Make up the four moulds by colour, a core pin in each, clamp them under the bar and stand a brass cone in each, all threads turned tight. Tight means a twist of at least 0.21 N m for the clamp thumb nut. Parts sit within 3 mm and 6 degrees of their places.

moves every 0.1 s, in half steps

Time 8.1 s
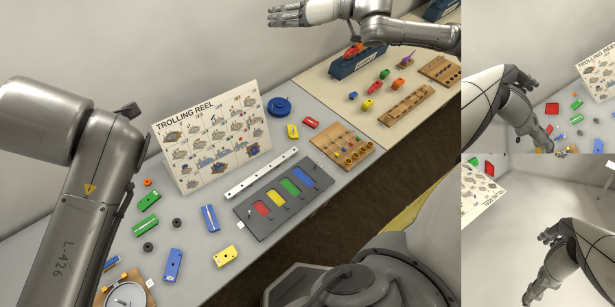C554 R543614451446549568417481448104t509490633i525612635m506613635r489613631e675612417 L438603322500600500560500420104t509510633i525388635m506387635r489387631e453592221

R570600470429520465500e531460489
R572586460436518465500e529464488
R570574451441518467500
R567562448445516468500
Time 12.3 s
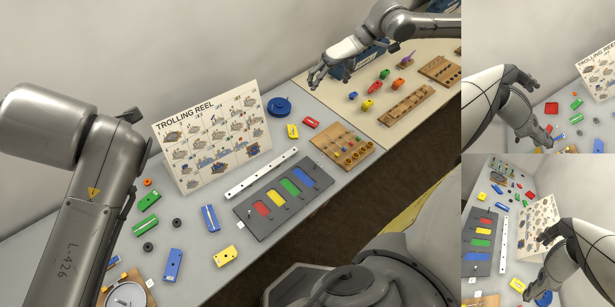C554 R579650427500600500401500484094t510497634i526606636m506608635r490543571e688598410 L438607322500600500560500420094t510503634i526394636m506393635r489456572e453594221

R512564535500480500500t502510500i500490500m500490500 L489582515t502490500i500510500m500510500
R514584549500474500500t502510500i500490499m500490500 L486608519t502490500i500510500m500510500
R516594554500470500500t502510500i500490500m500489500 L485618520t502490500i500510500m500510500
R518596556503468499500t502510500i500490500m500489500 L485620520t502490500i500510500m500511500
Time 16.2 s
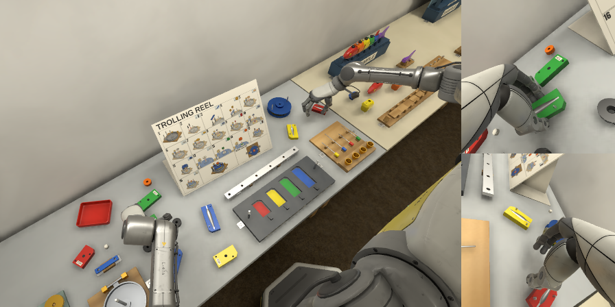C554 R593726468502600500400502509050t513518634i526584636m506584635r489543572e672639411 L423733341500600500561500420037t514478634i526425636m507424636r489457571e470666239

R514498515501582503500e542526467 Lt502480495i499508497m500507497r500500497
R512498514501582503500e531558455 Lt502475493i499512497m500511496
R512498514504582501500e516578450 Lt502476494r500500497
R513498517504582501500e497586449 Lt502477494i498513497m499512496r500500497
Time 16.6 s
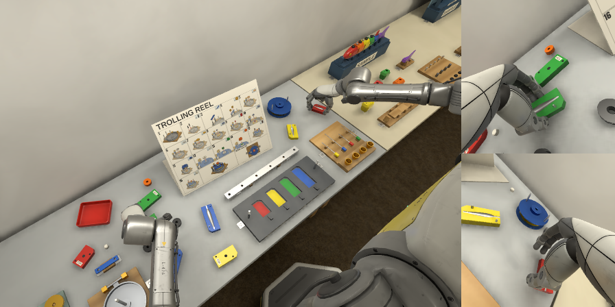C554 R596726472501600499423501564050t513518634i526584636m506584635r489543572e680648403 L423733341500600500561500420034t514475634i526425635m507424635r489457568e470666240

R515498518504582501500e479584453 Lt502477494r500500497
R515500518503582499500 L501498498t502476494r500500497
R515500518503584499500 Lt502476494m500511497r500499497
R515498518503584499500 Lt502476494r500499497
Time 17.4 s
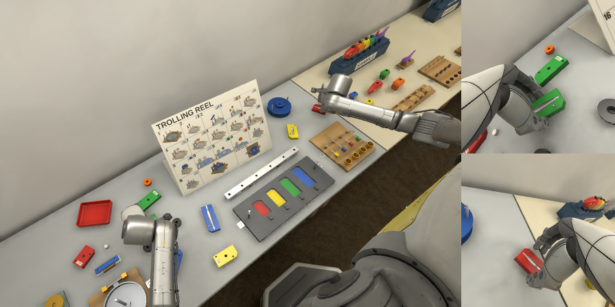C554 R602726479499600500527500596050t513518634i526584636m506584635r489543572e660671393 L423733341500600500561500420034t514475634i525425635m507425635r489455561e470666240

R508498507501542498500 Lt501476494r500498499
R507498504501526498500 Lt501477494
Lt501476494
Lt501476493
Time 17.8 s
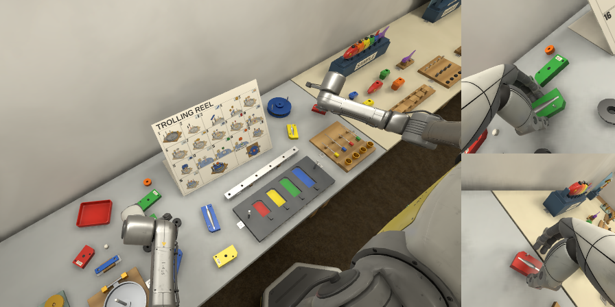C554 R603726481499600500546500589050t513518634i526584636m506584635r489543572e654672394 L423733341500600500561500420034t514475634i525425635m507425635r489453560e470666239

Lt501476493
R501500498 L503494499t501476493
R503512499 L503478499t501476494
R504524501499500497500t500502500i500498500m500498500 L503456499500502500500t501477494
R504528499t501505500i500495500m500495500 L506428500500506500500t501477494
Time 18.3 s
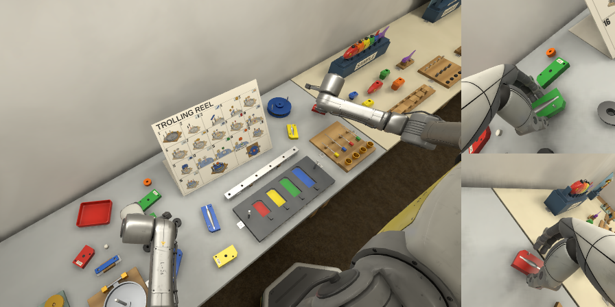C554 R603729481500600499546500589049t513518634i526583636m506584635r489543572e653673393 L423729341500600500560500420034t514475634i525425635m507425635r489453560e469664238

R503526499i500495500 L516406501500514500500t501476494
R503516499t501504500i500494500m500495500 L544412501500538500500t501476494
R503504499t501504500i500494500m501495500 L570432504500564500500t501476493
Rt500499500i500494500m501495500 L589460505499580497500t501476493
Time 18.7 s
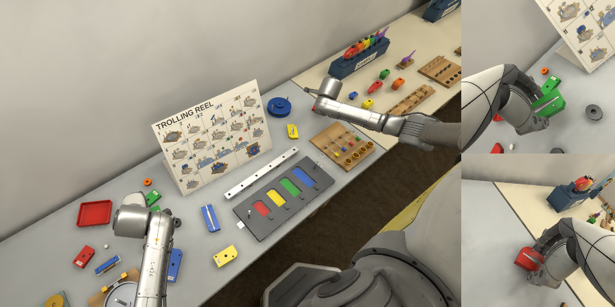C554 R603733481501600499546500589038t514523634i526577636m507577635r489543572e652673393 L431712342499600500537500407034t514475634i525425635m507425635r489453560e461651232

Rt500501500i500499500m500499500 L596480508499586497500t501476493i499512497
Rt501510498i499496499m499497499r500500498 L598494508501588498500t501476493
Rt502521495i499493497m499494497r500500497 L598496510501590498500t501477494m499511496
Rt502526493i499488497m500490496r500500497 L597496512501590498500t501477494
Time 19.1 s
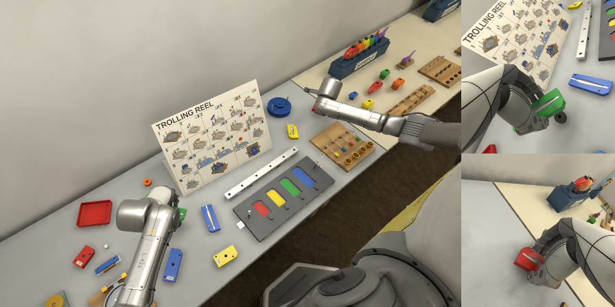C554 R603733481501600499546500589036t514524634i526576635m506576635r489543570e652674393 L452710343499600500473499404034t514475634i526425635m507424635r489453560e454638235

Rt502524494r500500497 L596496514501590498500t501477494
Rt502523494i498487497m500489496r500500497 L596496514499588497500t501476493
Rt502523494r500500497 L596496516499590497500t501476493
Rt502524494r500500497 L595498518499590497500t501476493
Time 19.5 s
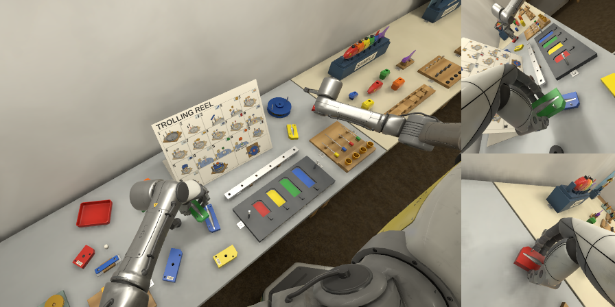C554 R603733481501600499546500589035t514525634i525575635m507576635r489543566e652674393 L472710347499600500420499441034t514475634i526425635m506425635r489453560e452637249

Rt502524494r500501497 L592496521499590497500t501476493
Rt502524494i499487497r500501497 L591496523498590499500t501477493
Rt502523494r500501497 L591498523498588499500t501477493
Rt502523494r500501498 L591498523498590499500t501476494
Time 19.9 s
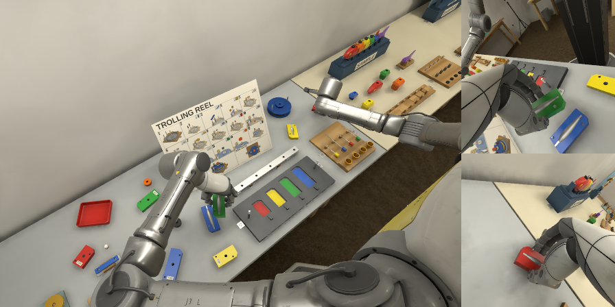C554 R603733481501600499546500589035t514525634i526575635m507576635r489544562e652674393 L491710351499600500400499502034t514475634i526425635m506425635r489453560e454642271

Rt502523494 L589496524500590500500t501476494m500511496
Rt502524494r500502499 L586496526500590500500t500476494
Rt502524494m499489497 L586498527498590499500t500476493e551500630
Rt502524494 L585498529498588499500t500476493e560496626
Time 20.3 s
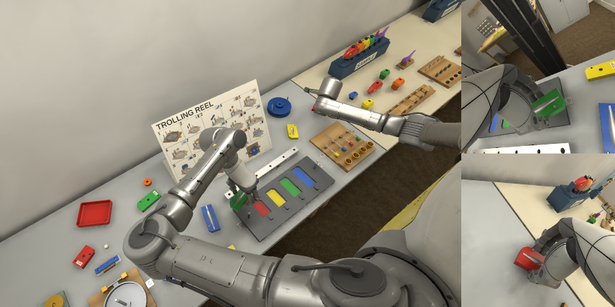C554 R603733481501600499546500589035t514525634i526575635m507576635r489546560e652674393 L509710357500600500423500564034t514476634i526425635m507425635r489453560e462643297

Rt502524494 L585496529500588500500t500476493e568488623
Rt502524494 L583496529500588500500t500476493e569458627
Rt502524494 L581496530499588502500t500476493e575438627
Rt502524494 L578496533501588503500t500476493e587430622
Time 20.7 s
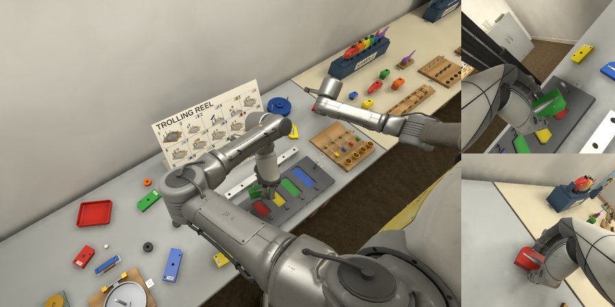C554 R603733481501600499546500589035t514525634i526575635m507576635r489547560e652674393 L527710364500600500479500598034t514475634i526425635m507425635r489453560e477636323

Rt502524494 L578496533502588501500t500476494e597430611
Rt502524494 L576496533500586500500t500477494e602450589
Rt502524493 L574498532500586500500t500476493e602478568
Rt502524493 L573510534500586500500t500476493e605476559
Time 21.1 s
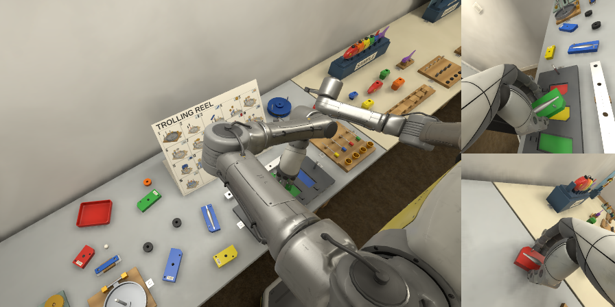C554 R603733481501600499546500589035t514525634i526575635m507576635r489547560e652674393 L544710372500600500543501590034t514475634i526425635m507425635r489453560e498625343

Rt502524494 L567526532503580499500t500476493e602480549
Rt502523494 L547548523503558499500t500476493e573520521
Rt502523493 L526566510502532501500t500476493e544566495
Rt502524493 L510564503503512499500t500476493e523578482
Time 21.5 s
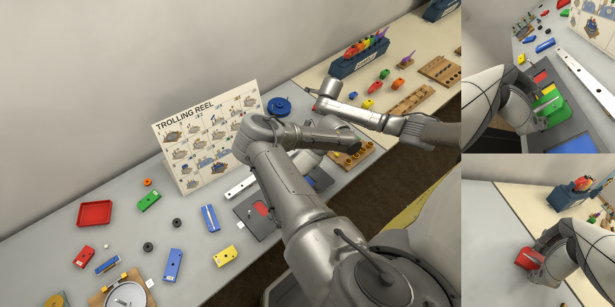C554 R603733481501600499546500589035t514525634i526575635m507576635r489547560e652674393 L554720377499600499578501563034t514475634i526425635m507425635r489453560e515629348

Rt502524494 L503550499503502499500t500477493e508568475
Rt502523494 L499526496t500477493
Rt502523494 L500508494t500476494
Rt502524494 Lt500476494
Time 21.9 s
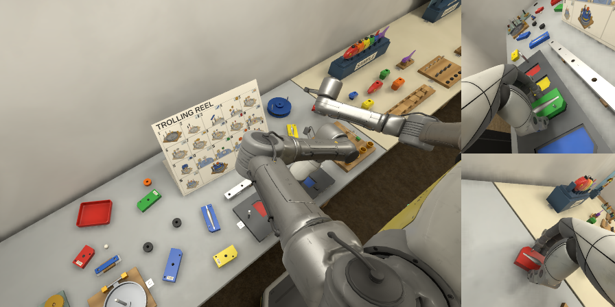C554 R603733481501600499546500589035t514525634i526575635m507576635r489547560e652674393 L555727377500600500579500561034t514475634i526425635m507425635r489453560e516637345

Rt502524494 Lt500476494
Rt502524494 L499498497t500476493
Rt502524493 Lt500476493
Rt502524493 L499498497t500476493
R497498495t502524493 L499500497t500476493
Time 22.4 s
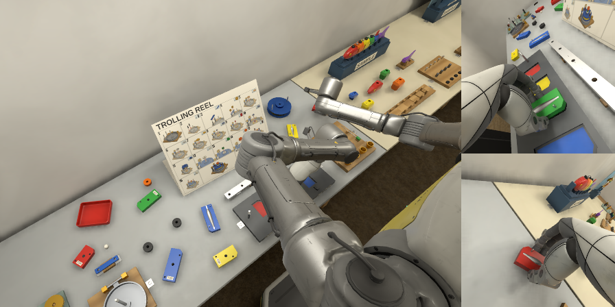C554 R603733481501600499546500589034t514525634i526575635m507576635r489547560e652674393 L555727378500600500579500562034t514475634i526425635m507425635r489453560e516638345

Rt502524494 Lt500476494
Rt502523494 L499498496t500476494
Rt502523494 Lt500476493
Rt502524493 Lt500476493
Rt502524493 L499498497503500499500t500476493
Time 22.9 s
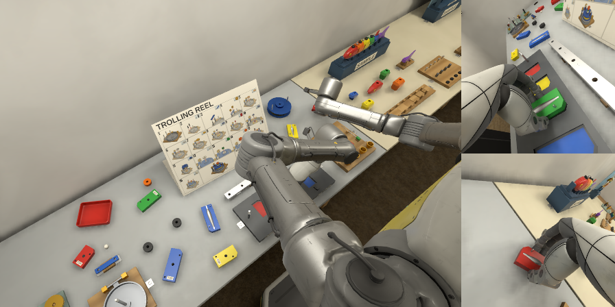C554 R603733481501600499546500589034t514525634i526575635m507576635r489547560e652674393 L555727377500600500579500562034t514475634i526425635m507425635r489453560e516638345

Rt502524494 L497502495510502495500t500476493
Rt502523494 L497504495511502493500t500476494
Rt502523494 L497504495508500494500t500476494
Rt502524493 L499502496t500476493
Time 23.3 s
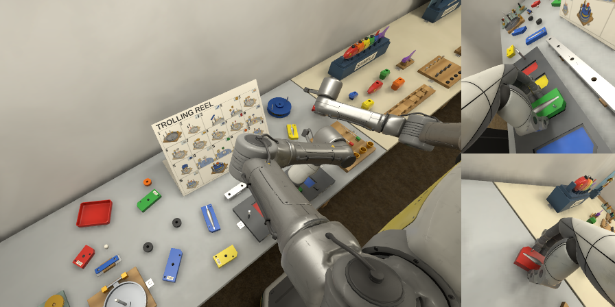C554 R603733481501600499546500589035t514525634i526575635m507576635r489547560e652674393 L554728377504600506579493561034t514475634i526425635m507425635r489453560e512638344

Rt502524493 L499502496t500476493
Rt501524494 L499500496t500476493
Rt501523494 L499500496497500501500t500476493
Rt501524494 L499500496494500504500t500476494
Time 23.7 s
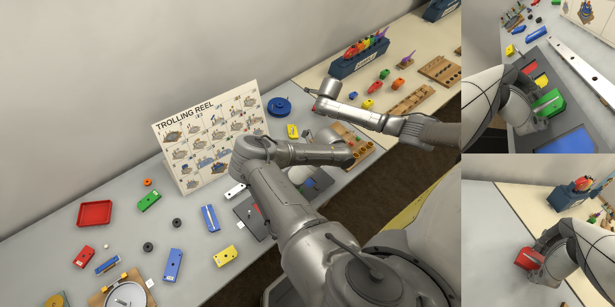C554 R603733481501600499546500589035t514525634i526575635m507576635r489547560e652674393 L554729377503600506579494561034t514475634i526425635m507425635r489453560e512638344

Rt501524493 L503504499490500505500t500476493e527518500
Rt501524493 L502504501490500505500t500476493
Rt501524493 Lt500476493
Rt501524494 Lt500476493
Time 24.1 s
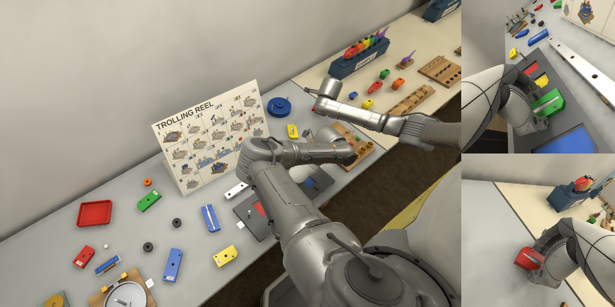C554 R603733481501600499546500589034t514525634i526575635m507576635r489547560e652674393 L554730377500600500579500561034t514476634i526425635m507425635r489453560e516641344

Rt501524494 Lt500476493
Rt501524494 Lt500476493
Rt501524493 L499500497t500488497i499506499m500506498
Rt501524493 Lt500500501i500500501m500501500
Rt501524493 Lt500501500i500499500m500499500
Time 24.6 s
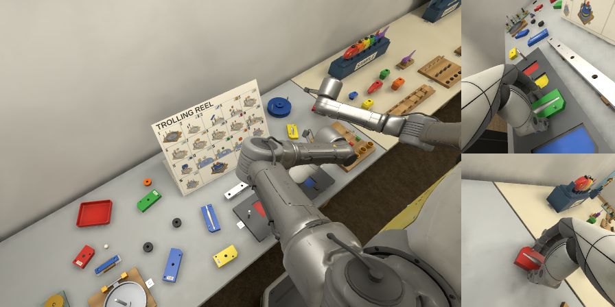C554 R603733481501600499546500589034t514525634i526575635m507576635r489547560e652674393 L554730377500600500579500561037t514478634i526425636m507425635r489453560e516641344

Rt501524494
Rt501524494 Li500498500m500499500
Rt501524493 L499498497t500500499i500498500m500498500
Rt501524493 L499486497t500502500i500495500m500495500
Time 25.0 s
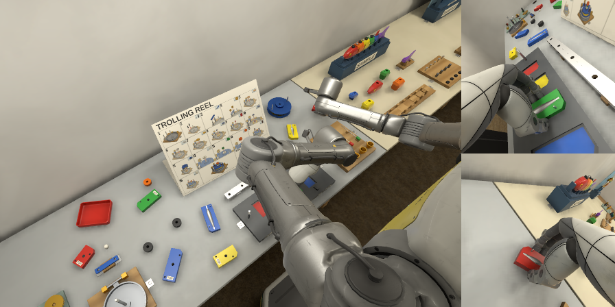C554 R603733481501600499546500589035t514525634i526575635m507576635r489547560e652674393 L554729377500600500579500561040t514479634i526423635m507423635r489453560e516641344

Rt501524493 L501470496t500503500i500495500
Rt501524494 L494446494500494500500t500502500r500501502e481460513
Rt501524494 L482422490500480500500t500500501r500502505e470420522
Rt501524493 L461420483500458500500t500501500i500497500m500497500r500501506e451414514
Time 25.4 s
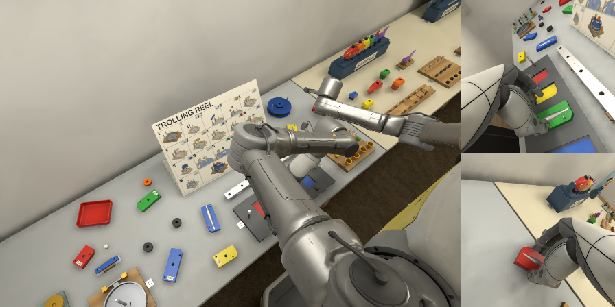C554 R603733481501600499546500589035t514525634i526575635m507576635r489547560e652674393 L552717376500600501572499569046t513481634i526419635m507419635r489455564e511631346

Rt501524493 L438442476498434499500r500501506e428448488
Rt501524493 L422466469498418499500r500501505e412484466
Rt501524494 L416486467498412499500r500502504e406500451
Rt501524494 L417496465498412499500r500501503e408508441
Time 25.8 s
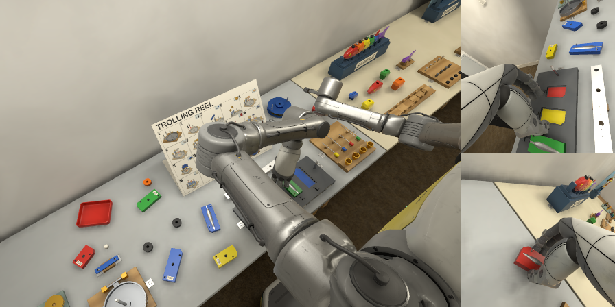C554 R603733481501600499546500589034t514525634i526575635m507576635r489547560e652674393 L536711370500600501521499598049t513482634i526417635m507416635r489457570e493624340

Rt501524493 L419498466498412499500e408506433
Rt501524493 L421498466499412497500e407502422
Rt501524493 L421500466501412498500e412502415
Rt501524494 L419500466500412500500e416500408
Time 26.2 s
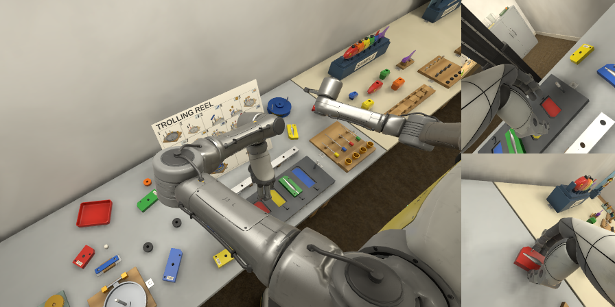C554 R603733481501600499546500589034t514525634i526575635m507576635r489547560e652674393 L519711363500600501456499590049t513482634i526416635m507416635r489457571e472624323

Rt501524494 L419500466498412499500e422496402
Rt501524494 L419498466499414497500
Rt501524493 L419498466501414498500
Rt501524493 L421498466500414500500
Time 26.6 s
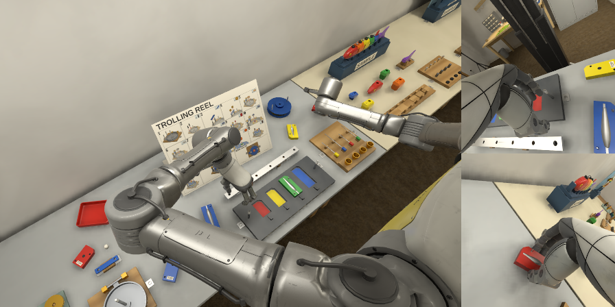C554 R603733481501600499546500589035t514525634i526575635m507576635r489547560e652674393 L501711356500600500410500544049t513482634i526416635m507416635r489457571e456623300

Rt501524493 L421500466500414500500e455486391
Rt501524493 L421502466502414501500e463482392
Rt501524494 L421506466502414501500e472484392
Rt501524494 L433526472501428498500e484500417
